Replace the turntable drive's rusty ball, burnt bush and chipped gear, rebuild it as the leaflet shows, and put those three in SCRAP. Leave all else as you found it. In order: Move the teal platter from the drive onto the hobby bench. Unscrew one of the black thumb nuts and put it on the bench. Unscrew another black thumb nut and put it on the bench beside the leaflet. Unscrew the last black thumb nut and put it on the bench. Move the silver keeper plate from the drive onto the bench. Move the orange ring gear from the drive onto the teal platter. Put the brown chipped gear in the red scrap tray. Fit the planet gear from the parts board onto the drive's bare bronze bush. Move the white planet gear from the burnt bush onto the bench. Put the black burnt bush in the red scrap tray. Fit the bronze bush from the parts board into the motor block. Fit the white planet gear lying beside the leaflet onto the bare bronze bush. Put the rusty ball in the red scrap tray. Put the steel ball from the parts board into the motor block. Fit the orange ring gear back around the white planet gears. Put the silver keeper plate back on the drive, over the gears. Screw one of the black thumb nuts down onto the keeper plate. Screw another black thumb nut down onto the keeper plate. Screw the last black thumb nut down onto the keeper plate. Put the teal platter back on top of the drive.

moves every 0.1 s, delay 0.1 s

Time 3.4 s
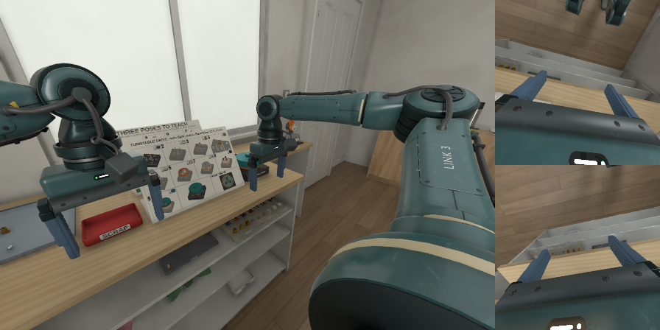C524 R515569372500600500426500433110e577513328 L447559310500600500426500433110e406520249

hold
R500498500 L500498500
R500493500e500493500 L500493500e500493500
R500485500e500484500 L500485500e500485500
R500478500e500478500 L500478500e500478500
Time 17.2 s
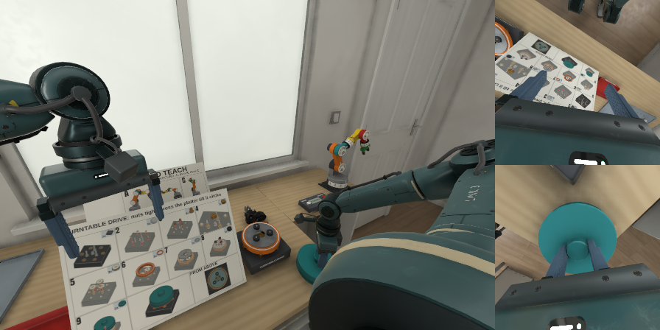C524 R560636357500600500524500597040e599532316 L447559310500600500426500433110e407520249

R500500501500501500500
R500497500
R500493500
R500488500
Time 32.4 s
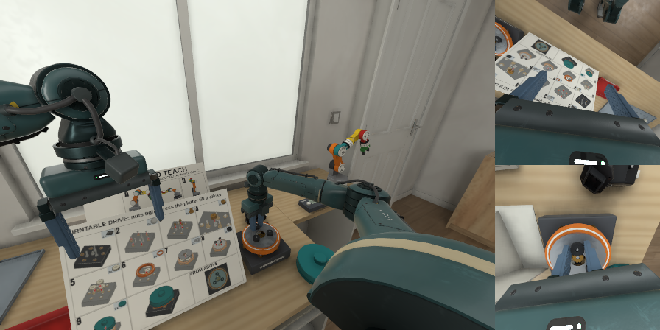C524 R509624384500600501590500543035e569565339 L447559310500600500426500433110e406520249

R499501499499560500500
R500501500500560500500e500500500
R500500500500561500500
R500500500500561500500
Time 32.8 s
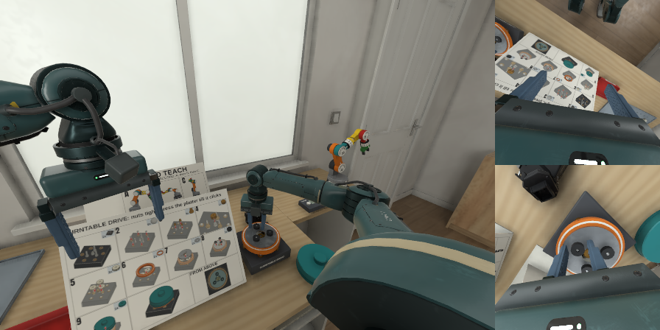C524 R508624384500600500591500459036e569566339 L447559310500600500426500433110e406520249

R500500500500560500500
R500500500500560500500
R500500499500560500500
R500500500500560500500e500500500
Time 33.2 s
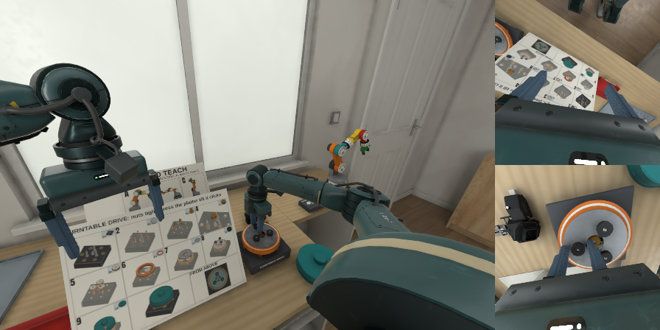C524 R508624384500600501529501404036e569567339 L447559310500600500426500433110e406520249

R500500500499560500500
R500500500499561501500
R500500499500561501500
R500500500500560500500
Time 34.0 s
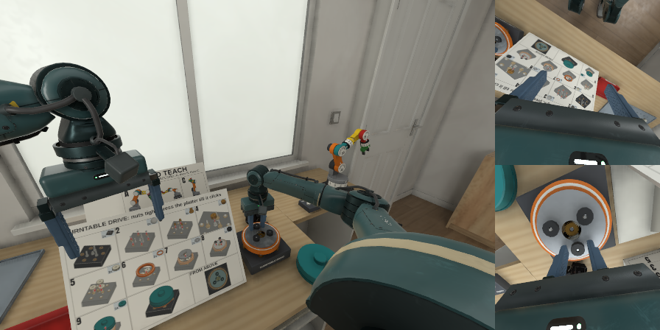C524 R508624384499600500401499486036e569569338 L447559310500600500426500433110e406520249

R500500500500557500484
R500501500500536500500
R500500500500514500500
hold
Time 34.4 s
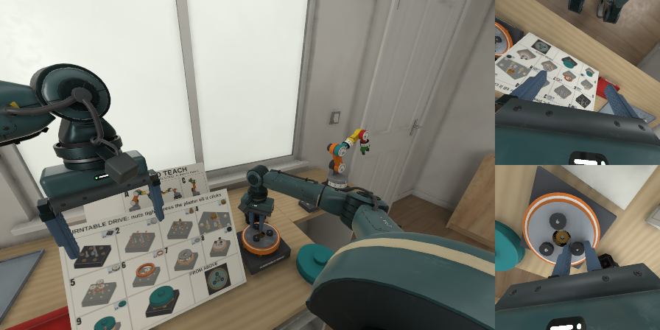C524 R508624384500600500408499540024e569570338 L447559310500600500426500433110e406520249

R500499500500496500500
R500499500500476500494
R500499500500454500500
R500499500500442500500
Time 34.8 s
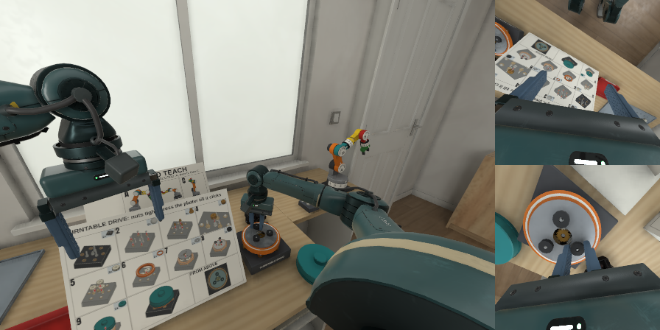C524 R508624384500600500400500508024e569570338 L447559310500600500426500433110e406520249

R500499500500440500500
R500499500500440500500e501495501
R501499500500440500500
R501499500501440500500
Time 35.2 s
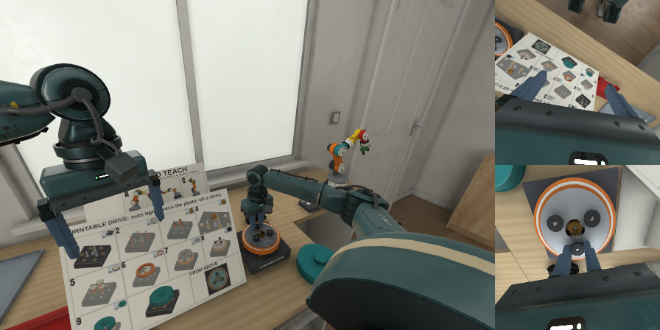C524 R508624383500600500429500430024e569568339 L447559310500600500426500433110e407520249

R501499500501439500500
R501499500500439500500
R501499500500440500500
R501499501501440500500
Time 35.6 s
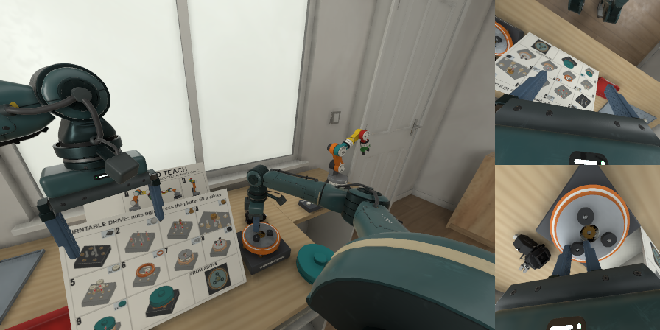C524 R508624383499600500507500400024e569568339 L447559310500600500426500433110e407520249

R501499501501440500500e501495501
R501499501501440500500
R501499501501440500500
R501499501501440500500
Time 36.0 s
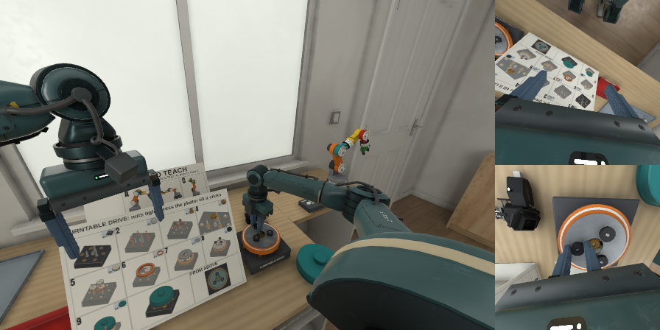C524 R508624383499600500581500441024e569566339 L447559310500600500426500433110e407520249

R501499501501440500500
R500499501501439500500
R500499501501439500500
R500499501501440501500
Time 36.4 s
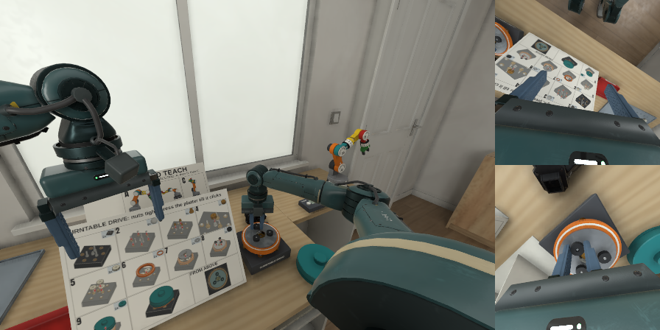C524 R508624383500600500597500523024e569566339 L447559310500600500426500433110e406520249

R500499501501444501500e501496501
R500499501500464500500
R500499501500485500500
hold
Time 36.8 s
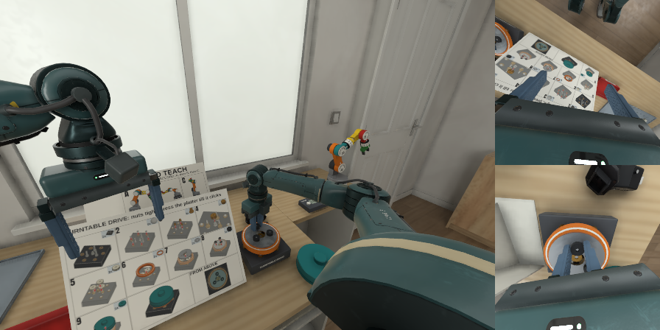C524 R508624383500600500572500569024e569565339 L447559310500600500426500433110e406520249

hold
R500499501500525500512
R500499501500549500500
R500500500500560500500
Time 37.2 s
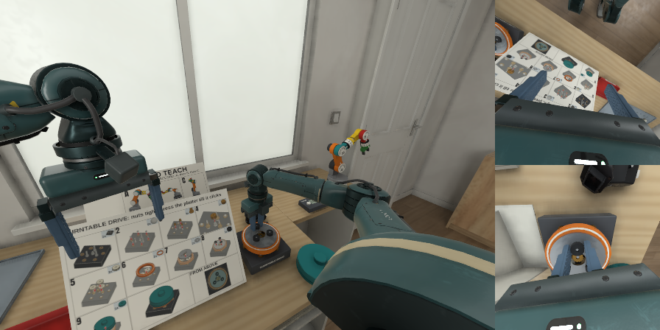C524 R509623384500600500590500543035e569565339 L447559310500600500426500433110e407520249

R500501499500560500500
R500500500500560500500e501498500
R500500500500561500500
R500500500500561500500
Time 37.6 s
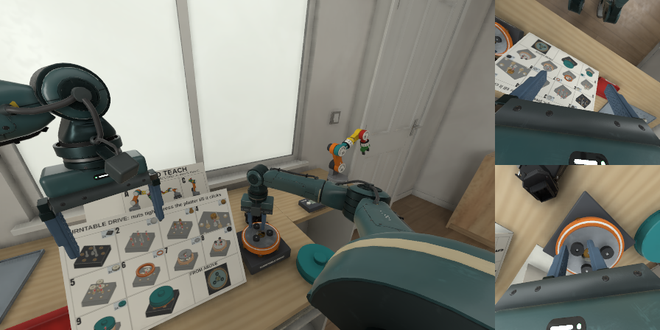C524 R509624384500600500595501470036e569566339 L447559310500600500426500433110e406520249

R500501499500560500500
R499500500500560500500
R500500500500560500500
R500500500499560500500
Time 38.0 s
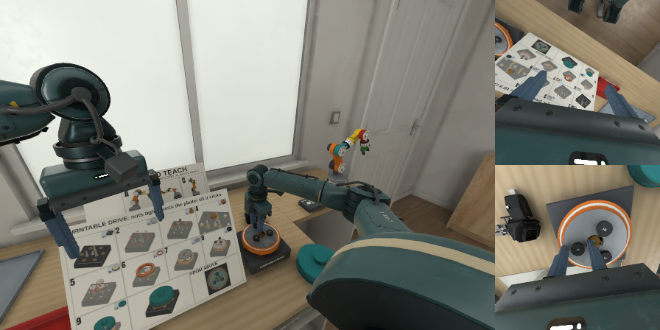C524 R508624384499600501539501408036e569566339 L447559310500600500426500433110e406520249

R500500500499560500500
R500500500500561500500
R500500500500561500500e500500500
R500500500500561500500
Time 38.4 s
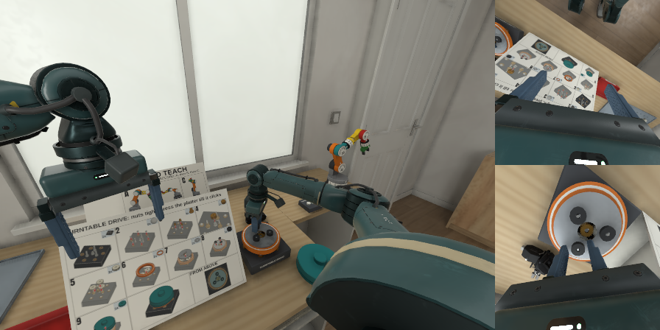C524 R508624384500600500446500416036e569568339 L447559310500600500426500433110e406520249

R500500500500560500500
R500500500500560500500
R500500500500560500500
R500500500499561500500
